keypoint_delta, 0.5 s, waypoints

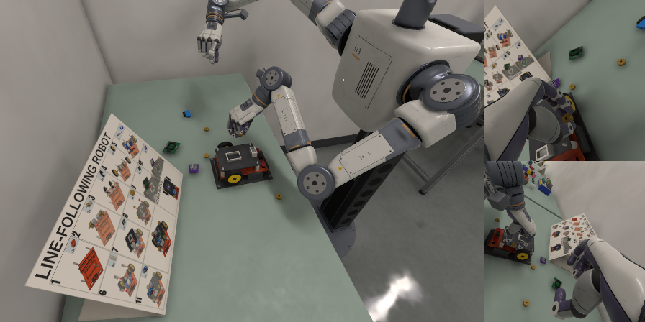R -83 400 839, -4 94 -34, -12 -34 -93, 27, tips 17 18 106, 16 76 107, 6 44 74, -10 40 66, -22 39 59. L 15 553 650, -1 100 0, 96 1 27, 11, tips 15 -32 124, 24 -56 125, 6 -59 125, -9 -41 57, -22 -41 52. Base. Camera 657, 3 73 68, 100 -4 0

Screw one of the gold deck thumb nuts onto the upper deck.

R499500499501501501501501501t500500500i500500500m500500500r500500500l501500500 L525495481488500498514500494t500490497i499504498m500505498r499498498l500500499 B500500500
